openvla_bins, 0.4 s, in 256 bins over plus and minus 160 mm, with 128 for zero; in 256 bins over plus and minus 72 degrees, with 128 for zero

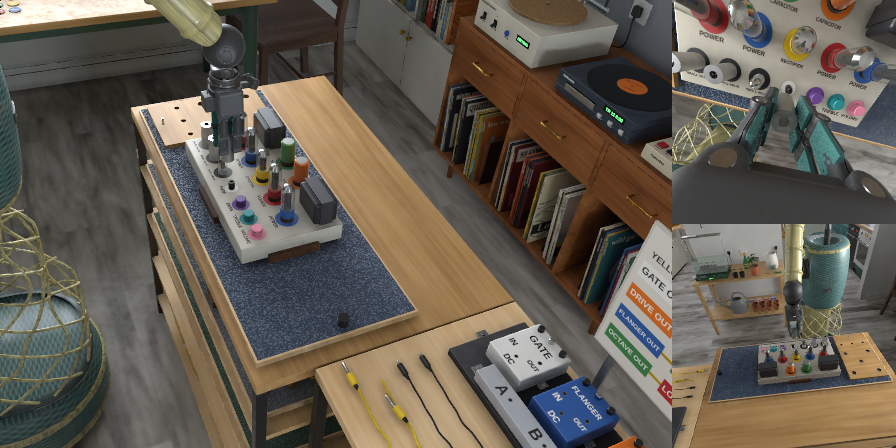R -241 -182 1527, -7 75 66, 43 62 -65, 25. Base. Camera 1096, 8 -74 -67

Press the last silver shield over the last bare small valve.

113 109 158 128 128 128 30 128 128 128
